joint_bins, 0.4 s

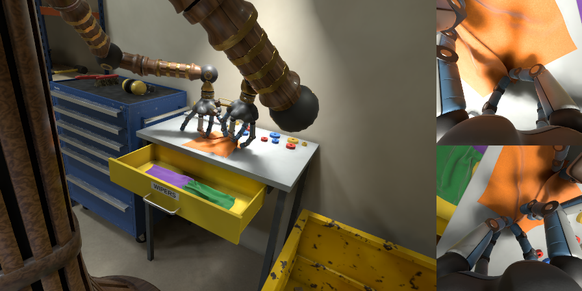R joints 28 48 -81 88 55 -86 48, 661 11 918, -2 20 -98, 99 10 0, 0, tips 0 -2 178, 45 0 179, 0 17 176, -44 0 179. L joints 47 51 -94 91 51 -87 66, 660 186 875, 1 -2 -100, -94 -34 0, 5, tips 0 14 175, 130 0 169, 0 -11 175, -130 0 169. Torso joints 510. Base. Camera -140 -637 1342, 67 62 -41, 70 -71 8

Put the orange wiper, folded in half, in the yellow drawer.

128 128 128 128 128 128 128 0 128 128 128 128 128 128 128 128 128 128 128 128 131 128 126 136 123 127 130 22 128 128 129 137 128 120 128 124 129 118 128 121 128 128 128 128
